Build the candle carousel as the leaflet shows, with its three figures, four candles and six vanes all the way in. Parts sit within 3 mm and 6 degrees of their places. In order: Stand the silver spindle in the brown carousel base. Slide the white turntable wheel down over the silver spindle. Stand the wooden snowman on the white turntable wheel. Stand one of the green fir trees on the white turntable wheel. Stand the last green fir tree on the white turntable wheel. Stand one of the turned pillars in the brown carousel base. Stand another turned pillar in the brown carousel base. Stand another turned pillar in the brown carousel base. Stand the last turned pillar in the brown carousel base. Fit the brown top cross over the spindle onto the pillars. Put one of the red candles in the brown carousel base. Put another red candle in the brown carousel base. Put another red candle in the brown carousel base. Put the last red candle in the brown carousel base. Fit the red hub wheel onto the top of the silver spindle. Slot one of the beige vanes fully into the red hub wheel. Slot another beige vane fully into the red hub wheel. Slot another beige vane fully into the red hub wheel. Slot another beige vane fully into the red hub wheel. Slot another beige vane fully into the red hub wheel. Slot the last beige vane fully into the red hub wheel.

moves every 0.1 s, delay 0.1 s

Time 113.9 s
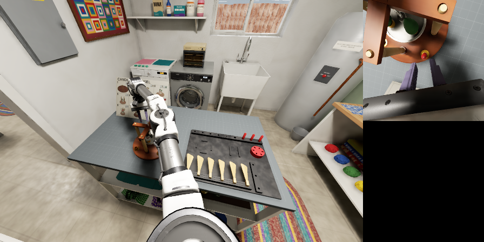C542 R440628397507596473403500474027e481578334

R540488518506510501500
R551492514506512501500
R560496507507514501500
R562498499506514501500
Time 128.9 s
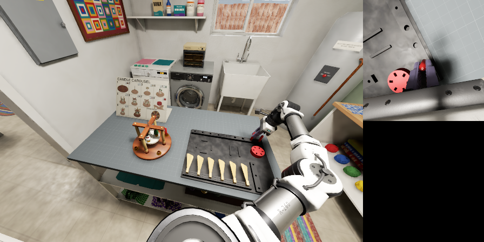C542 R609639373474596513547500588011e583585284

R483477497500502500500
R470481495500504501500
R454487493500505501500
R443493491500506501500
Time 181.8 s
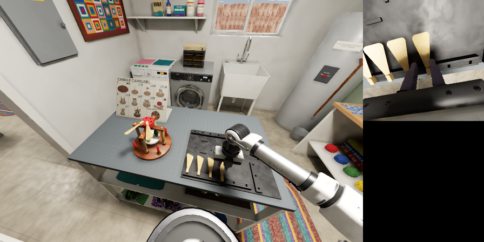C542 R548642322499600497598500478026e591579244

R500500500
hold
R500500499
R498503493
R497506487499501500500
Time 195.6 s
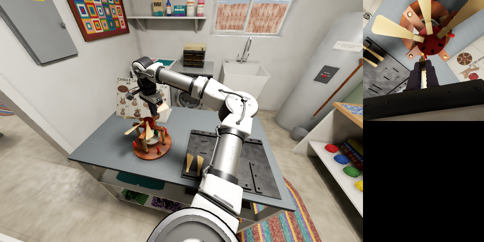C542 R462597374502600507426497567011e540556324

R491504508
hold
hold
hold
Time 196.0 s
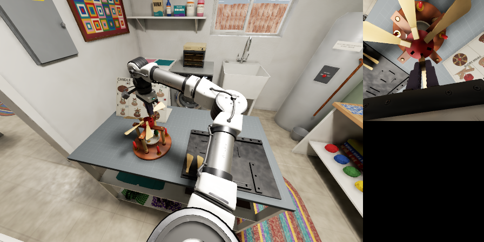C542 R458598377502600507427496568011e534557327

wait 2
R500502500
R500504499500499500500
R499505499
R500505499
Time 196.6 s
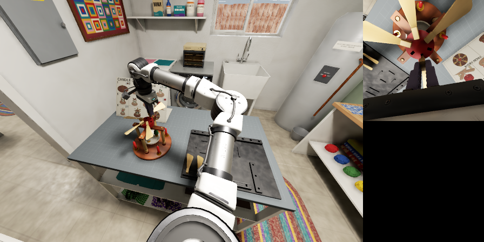C542 R459599377502600507427496568011e534557327

R500506499
R500506500
R500506500
R500506501
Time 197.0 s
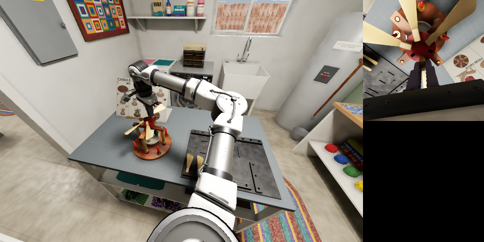C542 R458601376502600507426496567011e534558327

R501506501
R500505501
R500505500
R500506500
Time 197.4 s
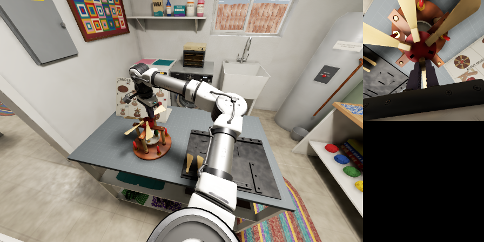C542 R459604377502600507426496568011e535559327

hold
R500502500
R500501500500500500510
R500501500500500500508
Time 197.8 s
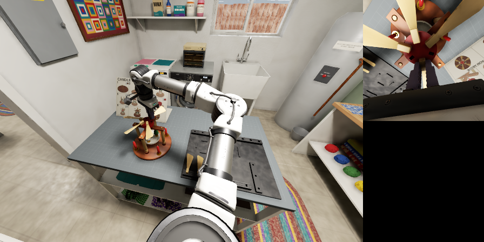C542 R459605377502600507426496568011e535560327

hold
hold
hold
hold
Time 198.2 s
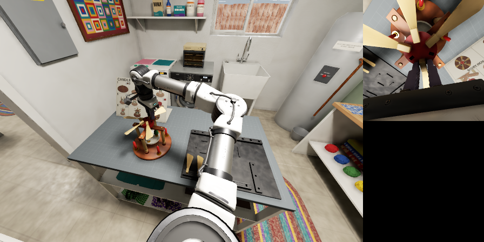C542 R459606377502600507426496568019e535560327

hold
hold
R500489499500499500500
R501479497500498500500
R506476493500497500500
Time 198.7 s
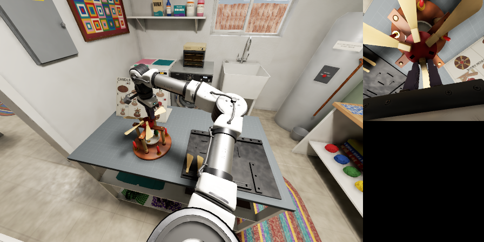C542 R459603376502600507426496567019e535559327

R514482488499496500500
R525492480499494500500
R534502474499492501503
R539515469498491501500e544517479
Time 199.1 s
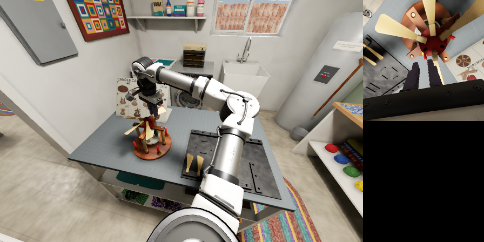C542 R466597370501600507421497561019e541556323

R542525467497490501505
R542532467497490500500
R542534467497489500500
R541535466497489500500
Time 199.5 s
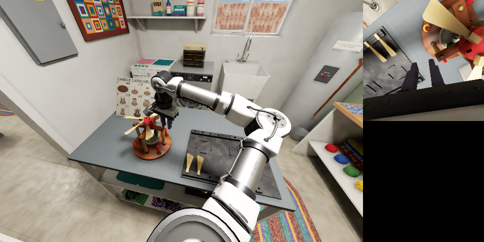C542 R483607357499600504413497550024e559564313

R541535467497490500500
R540535467497490500500
R540535467497490500503
R540535468498491500500
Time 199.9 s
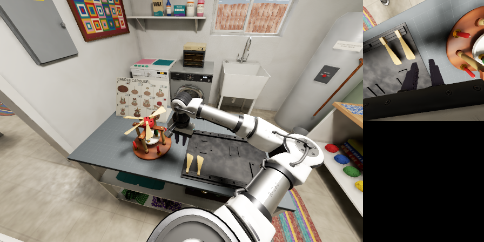C542 R500622343499600500407499536024e575574298

R540535469498492500500
R537533470498493500500
R532530473499494500503
R523523480499496499500
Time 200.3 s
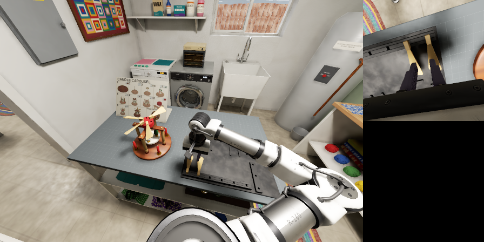C542 R516636330498600498403499525027e586584277

R515515487499497499500
R507508494
hold
hold
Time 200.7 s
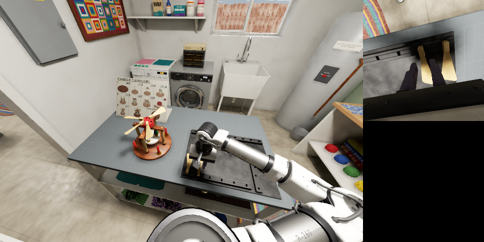C542 R521642325499600497402500522027e589588267

R500500500
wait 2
R499503495500501500500
R498507490
R497512488
R497514490
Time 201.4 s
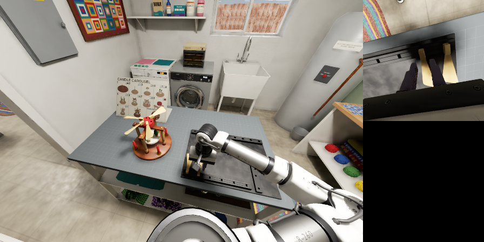C542 R521644323499600497403500523027e589588265

R498513494
R500509498
R500505500
R500502500
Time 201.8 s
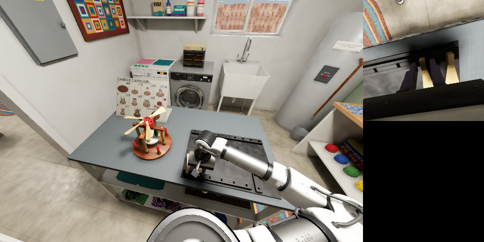C542 R520649320499600497403500523027e589590264

hold
R500500500500500500473
hold
hold
hold
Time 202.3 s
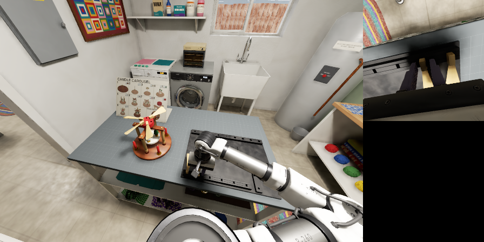C542 R520649320499600497403500523027e589591264

hold
hold
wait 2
R500492500e500500500
R500484500
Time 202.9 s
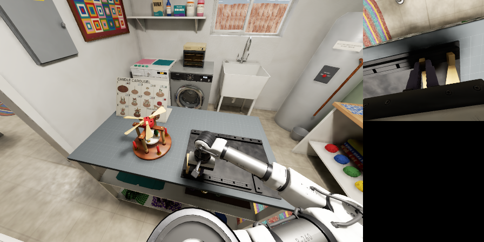C542 R520649320499600497403500523011e589591264

R500477500
R497474502500498499500
R489469509500496499500
R480465516500495499500
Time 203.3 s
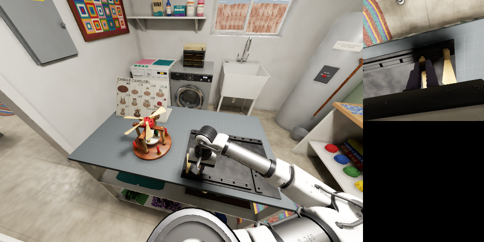C542 R520641321500600497402500522011e589587265

R471464524501494499500
R464465528501493499500
R460466530502492500500
R459467531502491500500
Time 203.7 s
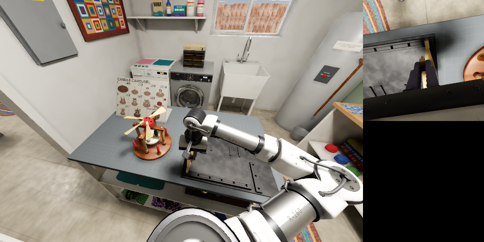C542 R509626330502600498401502513011e584578283

R460469532502491499500
R459470532502491499500e464465540
R458470532502491499500e462463535
R458469532502491500500e460471533
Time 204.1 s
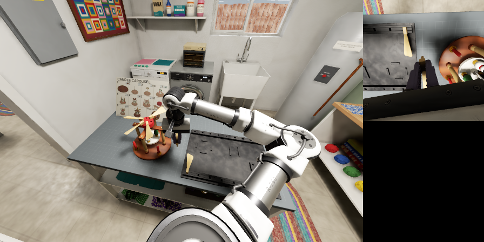C542 R492612343503600500400503501011e570567303

R458470533502491500500
R458472533503491500500
R457474534503491500500
R457476535503492500500
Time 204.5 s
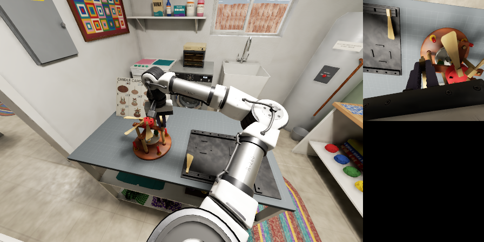C542 R474600356503600503401503488011e553557316

R459482535502492499500
R462490533502492499500
R471502529502493500500
R480512524502495500500
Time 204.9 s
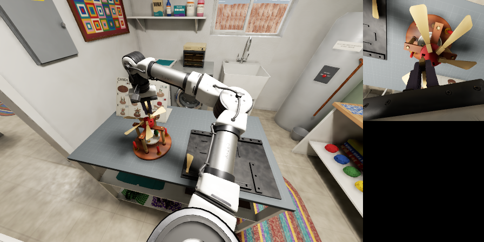C542 R457592370503600505403505476011e533553326

R490518517502496500500
R495517510
R499511505
hold
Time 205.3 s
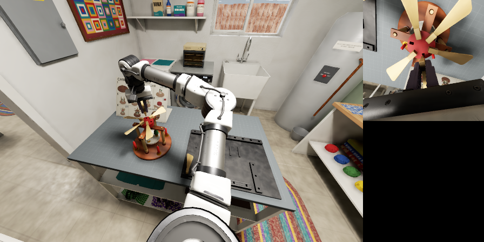C542 R451598378503600508405505470011e526556329

R500501500
hold
hold
R500502500
R500504499500499500500
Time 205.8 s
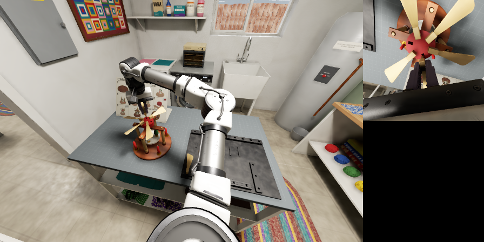C542 R451599378503600508405505470011e526557329

R500506499
R500506499
R500506500
R500505500
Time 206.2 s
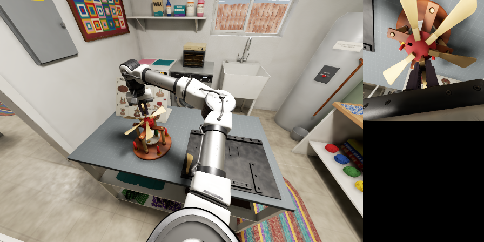C542 R451601378503600508405505469011e527558330

R500505500
R500506500
R501506501
R501506501
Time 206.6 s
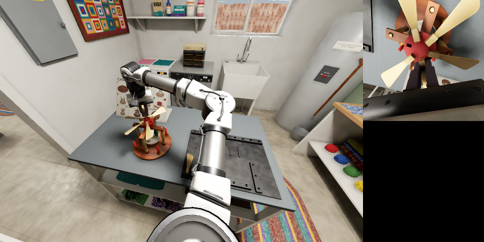C542 R451603378503600508405505469011e527559330

R500505500
R500505500
hold
R500501500500500500510
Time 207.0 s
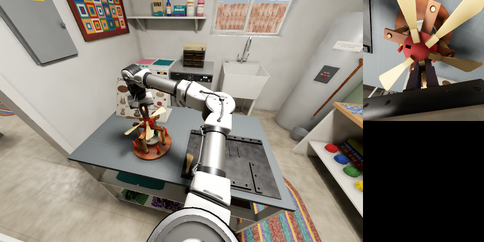C542 R451605378503600508405505469011e527560330

R500501500500500500508
hold
hold
hold
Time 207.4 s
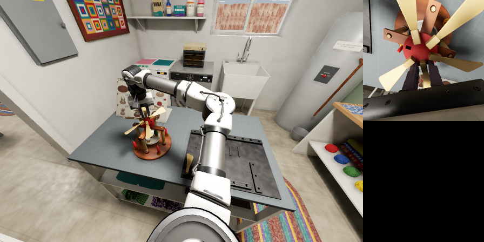C542 R451606378503600508405505469021e527560330

hold
hold
hold
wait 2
R499489499500501500500
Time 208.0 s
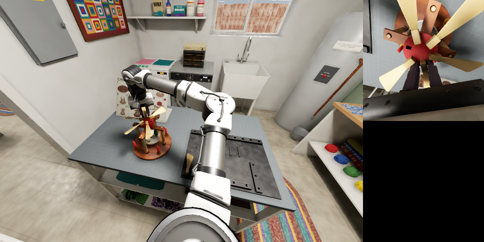C542 R451606378503600508405505469019e527560330

R500479498500502500500
R506476493499503500500
R515480488499504500500
R526488481498507500500
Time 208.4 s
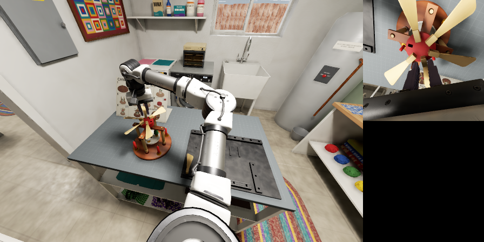C542 R452599377503600507404505472019e528557329

R536497475498509500503
R542509470498510501500
R545519469497510501505
R543528468497511501500
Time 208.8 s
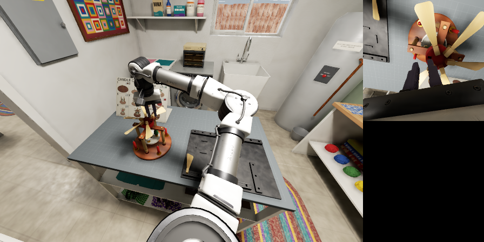C542 R465598367503600505402504483019e542556323

R540533468497511501500
R537537467497511501500
R535538467497511501500
R534538467497511501500
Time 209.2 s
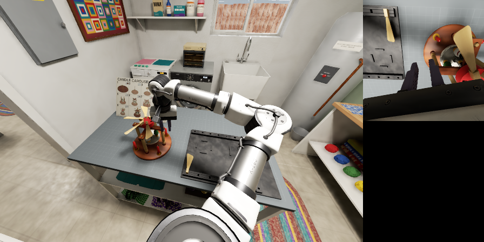C542 R482611354502600502400502498024e560562312

R533538468498510501503
R533539468498509501500
R532539469498508501500
R529536471498507501500
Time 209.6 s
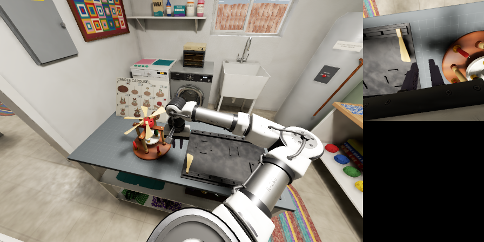C542 R496627340501600499401501513024e575571298

R525532474499506501500
R518524481499504500500
R512516487
R506508494
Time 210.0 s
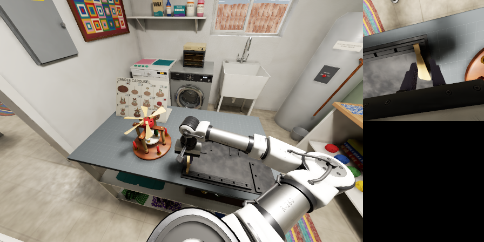C542 R506640330499600497402500522027e583578284

R502503498500500500500
hold
hold
R499503495
R497508490500501500500
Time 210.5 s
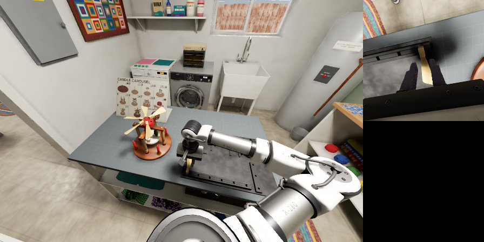C542 R508642328499600497402500522027e584579282

R497512489
R497513491
R498512494
R499510497
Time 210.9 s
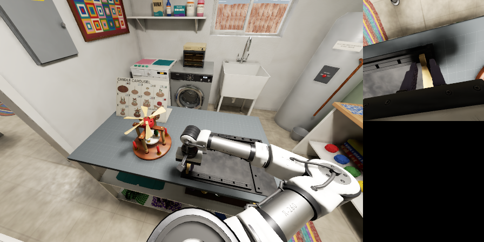C542 R507647324500600497403500523027e585581281

hold
hold
R500500500
R500500500500500500473
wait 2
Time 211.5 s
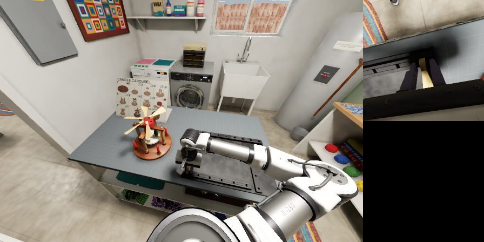C542 R506649324499600497403500523027e585582281

hold
hold
hold
hold
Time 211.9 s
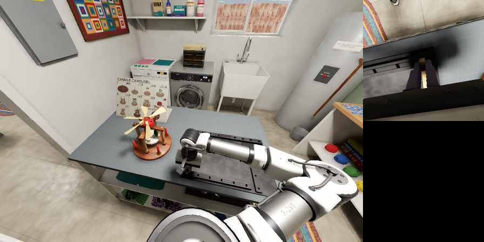C542 R506649324499600497403500523011e585582281

hold
R500492500
R500483500500501500500
R499476501500504500500e501491499
R497472504500509500500
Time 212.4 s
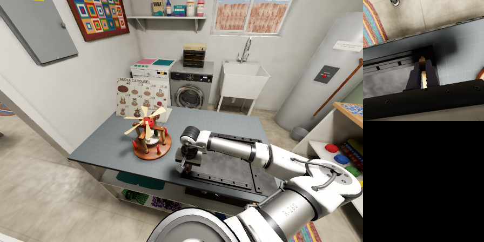C542 R506645324500600497403500524011e585580280

R489466512500517500500
R480461521501524501500
R472460529501530501500
R468461534501534501500
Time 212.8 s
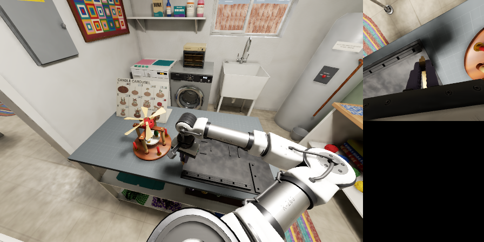C542 R501631330498600499413499549011e582575286

R466464536502536501500
R467466536502537501500
R467467535502537501500
R466467536503536500500
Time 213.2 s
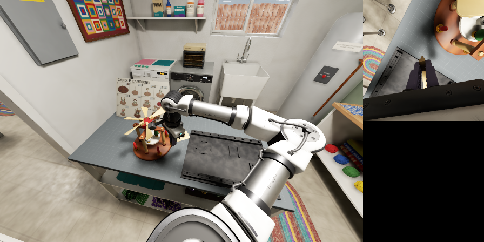C542 R487616345497600502449497586011e571564301

R464468537503536499500
R463469538503535499500e455479528
R463476536502532500500e456492528
R465484532502527500500e457495525
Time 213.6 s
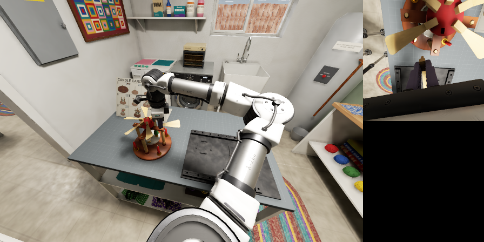C542 R472602360500600506497494600011e554551313

R472493525502519499500e465495519
R480500516501511499500e476498512
R490503508
hold
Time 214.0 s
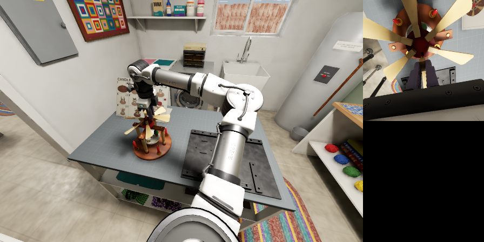C542 R461599369503600507521492597011e539550322

R500500500501500500500
hold
hold
R501501500
